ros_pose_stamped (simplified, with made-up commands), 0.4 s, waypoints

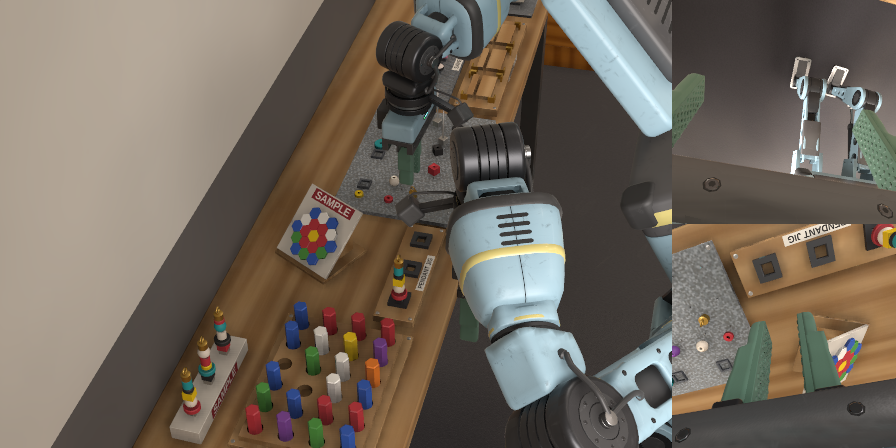R 531 -41 989, 0 1 -100, 6 100 1, 21. L 355 294 1093, 0 0 -100, 0 -100 0, 110. Base. Camera 187 1230 2040, 26 -71 -66, -95 -30 -5
right_pose: {position: {x: 0.5311, y: -0.0409, z: 0.9891}, orientation: {x: 0.031, y: 1.000, z: 0.003, w: 0.001}}
right_gripper: {position: 0.0209}
left_pose: {position: {x: 0.3553, y: 0.2936, z: 1.0928}, orientation: {x: 1.000, y: 0.001, z: 0.000, w: 0.001}}
left_gripper: {position: 0.1100}
base: {forward: 0.0000, left: 0.0000, turn_left: 0.000}

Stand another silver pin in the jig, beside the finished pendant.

right_pose: {position: {x: 0.5404, y: -0.1232, z: 0.9850}, orientation: {x: -0.335, y: 0.942, z: 0.002, w: 0.001}}
left_pose: {position: {x: 0.3554, y: 0.2934, z: 1.0929}, orientation: {x: 1.000, y: 0.000, z: 0.000, w: 0.001}}
base: {forward: -0.0006, left: 0.0000, turn_left: 0.000}
